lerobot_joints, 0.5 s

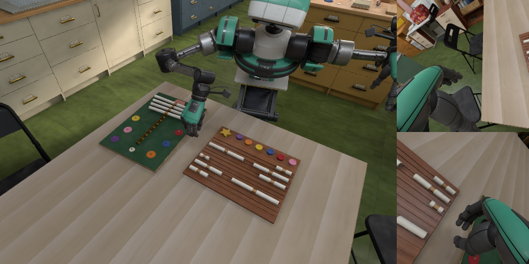R joints 79 57 -56 115 54 -93 63, 553 -225 93, -14 4 -99, 95 -26 -15, 17, tips 14 31 124, 24 63 125, 7 62 125, -10 40 66, -22 39 60. L joints 116 86 -58 119 86 -99 40, 454 366 318, 0 0 -100, -98 -18 0, 96, tips 15 12 123, 21 -106 124, 4 -106 125, -13 -107 122, -28 -104 102. Torso joints 129. Base. Camera 1214 -52 760, -69 -17 -70, -26 97 2
{"right_j1.pos": 78.6, "right_j2.pos": 57.0, "right_j3.pos": -56.0, "right_j4.pos": 114.6, "right_j5.pos": 54.1, "right_j6.pos": -92.6, "right_j7.pos": 63.1, "right_grip.pos": 18, "right_thumb_x.pos": 14.5, "right_thumb_y.pos": 30.6, "right_thumb_z.pos": 124.4, "right_index_x.pos": 24.3, "right_index_y.pos": 62.8, "right_index_z.pos": 125.4, "right_middle_x.pos": 6.7, "right_middle_y.pos": 62.3, "right_middle_z.pos": 125.3, "right_ring_x.pos": -9.6, "right_ring_y.pos": 39.8, "right_ring_z.pos": 65.8, "right_little_x.pos": -21.5, "right_little_y.pos": 38.8, "right_little_z.pos": 59.7, "left_j1.pos": 116.4, "left_j2.pos": 86.2, "left_j3.pos": -58.2, "left_j4.pos": 118.8, "left_j5.pos": 85.6, "left_j6.pos": -98.7, "left_j7.pos": 40.1, "left_grip.pos": 100, "left_thumb_x.pos": 15.1, "left_thumb_y.pos": 12.0, "left_thumb_z.pos": 123.1, "left_index_x.pos": 21.1, "left_index_y.pos": -105.7, "left_index_z.pos": 124.2, "left_middle_x.pos": 4.0, "left_middle_y.pos": -106.2, "left_middle_z.pos": 125.3, "left_ring_x.pos": -12.5, "left_ring_y.pos": -106.9, "left_ring_z.pos": 121.5, "left_little_x.pos": -28.1, "left_little_y.pos": -104.4, "left_little_z.pos": 102.2, "t1.pos": 128.7, "forward.pos": 0.0, "left.pos": 0.0, "turn_left.pos": 0.0}

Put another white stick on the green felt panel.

{"right_j1.pos": 85.4, "right_j2.pos": 34.5, "right_j3.pos": -63.9, "right_j4.pos": 98.6, "right_j5.pos": 41.7, "right_j6.pos": -94.1, "right_j7.pos": 68.5, "right_grip.pos": 18, "right_thumb_x.pos": 14.6, "right_thumb_y.pos": 30.9, "right_thumb_z.pos": 124.4, "right_index_x.pos": 24.3, "right_index_y.pos": 62.8, "right_index_z.pos": 125.4, "right_middle_x.pos": 6.7, "right_middle_y.pos": 61.8, "right_middle_z.pos": 125.3, "right_ring_x.pos": -9.6, "right_ring_y.pos": 39.7, "right_ring_z.pos": 65.8, "right_little_x.pos": -21.3, "right_little_y.pos": 38.9, "right_little_z.pos": 59.8, "left_j1.pos": 116.4, "left_j2.pos": 86.2, "left_j3.pos": -58.2, "left_j4.pos": 118.8, "left_j5.pos": 85.6, "left_j6.pos": -98.6, "left_j7.pos": 40.1, "left_grip.pos": 100, "left_thumb_x.pos": 15.1, "left_thumb_y.pos": 12.0, "left_thumb_z.pos": 123.1, "left_index_x.pos": 21.1, "left_index_y.pos": -105.7, "left_index_z.pos": 124.2, "left_middle_x.pos": 4.0, "left_middle_y.pos": -106.2, "left_middle_z.pos": 125.3, "left_ring_x.pos": -12.5, "left_ring_y.pos": -106.9, "left_ring_z.pos": 121.5, "left_little_x.pos": -28.1, "left_little_y.pos": -104.4, "left_little_z.pos": 102.2, "t1.pos": 128.6, "forward.pos": 0.0, "left.pos": 0.0, "turn_left.pos": 0.0}
